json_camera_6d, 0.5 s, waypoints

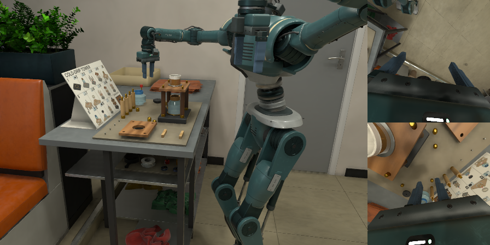R -182 -240 1552, -5 92 38, -72 23 -65, 32. L 164 -151 784, -2 94 34, 23 33 -91, 110. Base. Camera 534, 2 -94 -34
{"right": {"position": [-0.182, -0.240, 1.552], "rotation": [0.688, 0.310, -0.656, -0.724, 0.234, -0.649], "gripper": 0.032}, "left": {"position": [0.164, -0.151, 0.784], "rotation": [0.973, -0.062, 0.221, 0.229, 0.334, -0.914], "gripper": 0.110}, "base": [0.000, 0.000, 0.000]}

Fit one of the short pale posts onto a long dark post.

{"right": {"position": [-0.305, -0.188, 1.595], "rotation": [0.775, 0.230, -0.589, -0.632, 0.252, -0.733], "gripper": 0.030}, "left": {"position": [0.164, -0.151, 0.784], "rotation": [0.973, -0.063, 0.221, 0.229, 0.334, -0.914], "gripper": 0.110}, "base": [0.000, 0.000, 0.000]}
